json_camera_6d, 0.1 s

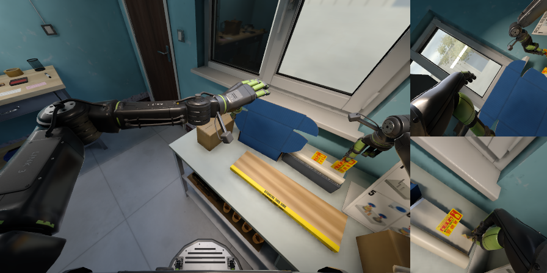R 600 88 570, -16 80 58, 75 -29 60, 0, tips 15 39 125, 24 47 125, 7 51 125, -10 41 61, -22 40 55. L 161 -112 493, 50 2 87, -72 57 40, 96, tips 15 23 117, 21 -117 118, 4 -117 119, -13 -118 115, -28 -115 95. Base. Head 0 46. Camera 631, 0 -70 -72
{"right": {"position": [0.600, 0.088, 0.570], "rotation": [-0.646, -0.532, 0.547, 0.746, -0.289, 0.599], "gripper": 0.000, "thumb": [0.015, 0.039, 0.125], "index": [0.024, 0.047, 0.125], "middle": [0.007, 0.051, 0.125], "ring": [-0.010, 0.041, 0.061], "little": [-0.022, 0.040, 0.055]}, "left": {"position": [0.161, -0.112, 0.493], "rotation": [0.488, 0.821, -0.298, -0.718, 0.571, 0.398], "gripper": 0.096, "thumb": [0.015, 0.023, 0.117], "index": [0.021, -0.117, 0.118], "middle": [0.004, -0.117, 0.119], "ring": [-0.013, -0.118, 0.115], "little": [-0.028, -0.115, 0.095]}, "base": [0.000, 0.000, 0.000], "head": [-0.001, 0.799]}

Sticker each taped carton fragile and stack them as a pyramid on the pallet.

{"right": {"position": [0.592, 0.062, 0.543], "rotation": [-0.692, -0.426, 0.583, 0.721, -0.359, 0.593], "gripper": 0.000, "thumb": [0.015, 0.045, 0.123], "index": [0.023, 0.047, 0.125], "middle": [0.006, 0.049, 0.124], "ring": [-0.011, 0.041, 0.061], "little": [-0.022, 0.040, 0.055]}, "left": {"position": [0.161, -0.113, 0.493], "rotation": [0.488, 0.821, -0.298, -0.718, 0.571, 0.397], "gripper": 0.096, "thumb": [0.015, 0.023, 0.117], "index": [0.021, -0.117, 0.118], "middle": [0.004, -0.117, 0.119], "ring": [-0.013, -0.118, 0.115], "little": [-0.028, -0.115, 0.095]}, "base": [0.000, 0.000, 0.000], "head": [-0.001, 0.799]}
